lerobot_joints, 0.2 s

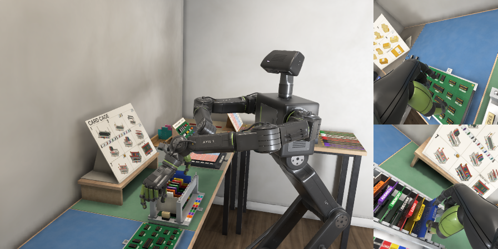R joints 91 -2 -97 79 -123 99 -67, 526 50 139, 2 -1 -100, 84 -55 2, 20, tips 16 23 124, 18 71 125, 6 45 63, -10 43 56, -22 42 51. L joints 95 36 -106 67 64 -60 66, 674 291 133, 1 0 -100, -92 -40 -1, 39, tips 15 -10 124, 15 -84 125, 7 -43 74, -10 -40 66, -22 -39 59. Torso joints 406. Base. Camera 815 1333 702, -23 -94 -26, -97 23 2
{"right_j1.pos": 91.1, "right_j2.pos": -1.7, "right_j3.pos": -97.2, "right_j4.pos": 79.3, "right_j5.pos": -122.7, "right_j6.pos": 98.6, "right_j7.pos": -66.5, "right_grip.pos": 21, "right_thumb_x.pos": 15.6, "right_thumb_y.pos": 22.7, "right_thumb_z.pos": 123.7, "right_index_x.pos": 17.5, "right_index_y.pos": 70.7, "right_index_z.pos": 125.5, "right_middle_x.pos": 6.2, "right_middle_y.pos": 44.6, "right_middle_z.pos": 63.1, "right_ring_x.pos": -10.1, "right_ring_y.pos": 42.5, "right_ring_z.pos": 56.0, "right_little_x.pos": -21.8, "right_little_y.pos": 41.7, "right_little_z.pos": 50.9, "left_j1.pos": 94.9, "left_j2.pos": 35.7, "left_j3.pos": -106.3, "left_j4.pos": 67.3, "left_j5.pos": 64.3, "left_j6.pos": -59.7, "left_j7.pos": 66.3, "left_grip.pos": 40, "left_thumb_x.pos": 14.7, "left_thumb_y.pos": -9.9, "left_thumb_z.pos": 124.0, "left_index_x.pos": 14.7, "left_index_y.pos": -83.8, "left_index_z.pos": 125.4, "left_middle_x.pos": 6.6, "left_middle_y.pos": -43.3, "left_middle_z.pos": 74.0, "left_ring_x.pos": -9.7, "left_ring_y.pos": -40.4, "left_ring_z.pos": 65.9, "left_little_x.pos": -21.7, "left_little_y.pos": -39.2, "left_little_z.pos": 59.1, "t1.pos": 405.9, "forward.pos": 0.0, "left.pos": 0.0, "turn_left.pos": 0.0}

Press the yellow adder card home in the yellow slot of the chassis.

{"right_j1.pos": 86.9, "right_j2.pos": -1.8, "right_j3.pos": -96.7, "right_j4.pos": 78.6, "right_j5.pos": -126.9, "right_j6.pos": 98.4, "right_j7.pos": -66.0, "right_grip.pos": 5, "right_thumb_x.pos": 21.3, "right_thumb_y.pos": 58.7, "right_thumb_z.pos": 109.8, "right_index_x.pos": 20.7, "right_index_y.pos": 35.5, "right_index_z.pos": 110.5, "right_middle_x.pos": 6.3, "right_middle_y.pos": 44.6, "right_middle_z.pos": 63.0, "right_ring_x.pos": -10.2, "right_ring_y.pos": 42.8, "right_ring_z.pos": 55.9, "right_little_x.pos": -21.4, "right_little_y.pos": 41.7, "right_little_z.pos": 50.8, "left_j1.pos": 94.9, "left_j2.pos": 35.7, "left_j3.pos": -106.3, "left_j4.pos": 67.3, "left_j5.pos": 64.3, "left_j6.pos": -59.7, "left_j7.pos": 66.4, "left_grip.pos": 40, "left_thumb_x.pos": 14.8, "left_thumb_y.pos": -10.0, "left_thumb_z.pos": 124.0, "left_index_x.pos": 14.6, "left_index_y.pos": -83.7, "left_index_z.pos": 125.5, "left_middle_x.pos": 6.6, "left_middle_y.pos": -43.7, "left_middle_z.pos": 73.5, "left_ring_x.pos": -9.8, "left_ring_y.pos": -40.5, "left_ring_z.pos": 65.9, "left_little_x.pos": -21.1, "left_little_y.pos": -39.1, "left_little_z.pos": 58.2, "t1.pos": 406.2, "forward.pos": 0.0, "left.pos": 0.0, "turn_left.pos": 0.0}
